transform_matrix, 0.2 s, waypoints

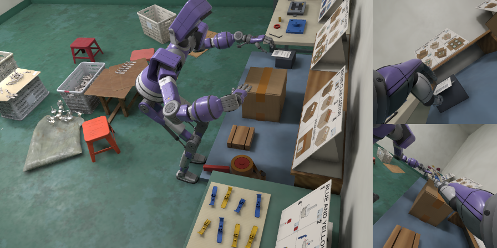R 505 -286 243, 3 34 -94, 7 94 34, 30, tips 55 104 74, 27 143 97, 4 153 102, -17 145 98. L 509 480 102, 72 -5 -69, -69 5 -72, 44, tips 15 -17 124, 21 -76 125, 4 -76 125, -12 -77 122. Base. Camera 856 -1526 1326, -35 65 -67, 93 35 -14
right matrix: -0.997 0.074 0.027 0.505 0.079 0.937 0.341 -0.286 0.000 0.342 -0.940 0.243; gripper: 0.030; thumb: 0.055 0.104 0.074; index: 0.027 0.143 0.097; middle: 0.004 0.153 0.102; ring: -0.017 0.145 0.098
left matrix: -0.075 -0.692 0.718 0.509 -0.997 0.052 -0.054 0.480 0.000 -0.720 -0.694 0.102; gripper: 0.044; thumb: 0.015 -0.017 0.124; index: 0.021 -0.076 0.125; middle: 0.004 -0.076 0.125; ring: -0.012 -0.077 0.122
base: 0.000 0.000 0.000

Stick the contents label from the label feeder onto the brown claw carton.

right matrix: -0.997 0.076 0.027 0.505 0.081 0.937 0.340 -0.286 0.000 0.341 -0.940 0.243; gripper: 0.029; thumb: 0.055 0.104 0.075; middle: 0.005 0.153 0.102
left matrix: -0.077 -0.703 0.707 0.537 -0.997 0.054 -0.055 0.480 0.000 -0.709 -0.705 0.092; thumb: 0.015 -0.018 0.124; index: 0.021 -0.075 0.125; middle: 0.004 -0.077 0.125; ring: -0.012 -0.077 0.121
